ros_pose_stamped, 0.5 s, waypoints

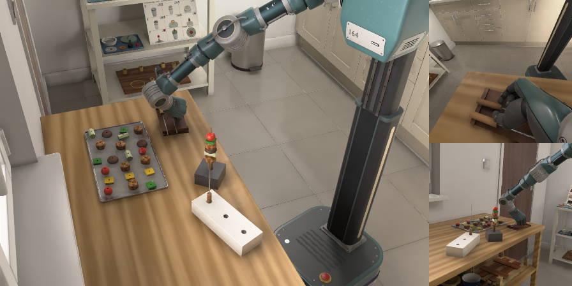R 417 -538 787, -6 -63 -78, -91 35 -22, 10, tips 15 29 124, 15 65 125, 6 43 75, -10 40 66, -22 39 60. Base. Camera 1153 732 1820, -46 -62 -63, -81 59 2
pose: {position: {x: 0.4166, y: -0.5383, z: 0.7867}, orientation: {x: 0.503, y: -0.798, z: 0.265, w: 0.203}}
gripper: {position: 0.0096}
thumb: {thumb_x: 0.0151, thumb_y: 0.0294, thumb_z: 0.1239}
index: {index_x: 0.0152, index_y: 0.0646, index_z: 0.1249}
middle: {middle_x: 0.0062, middle_y: 0.0435, middle_z: 0.0746}
ring: {ring_x: -0.0098, ring_y: 0.0402, ring_z: 0.0663}
little: {little_x: -0.0217, little_y: 0.0391, little_z: 0.0597}
base: {forward: 0.0000, left: 0.0000, turn_left: 0.000}

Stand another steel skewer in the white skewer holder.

pose: {position: {x: 0.4158, y: -0.5389, z: 0.7849}, orientation: {x: 0.503, y: -0.797, z: 0.265, w: 0.202}}
thumb: {thumb_x: 0.0149, thumb_y: 0.0298, thumb_z: 0.1236}
index: {index_x: 0.0148, index_y: 0.0651, index_z: 0.1249}
middle: {middle_x: 0.0062, middle_y: 0.0434, middle_z: 0.0746}
ring: {ring_x: -0.0098, ring_y: 0.0402, ring_z: 0.0667}
little: {little_x: -0.0215, little_y: 0.0391, little_z: 0.0598}
base: {forward: -0.0002, left: -0.0003, turn_left: -0.001}
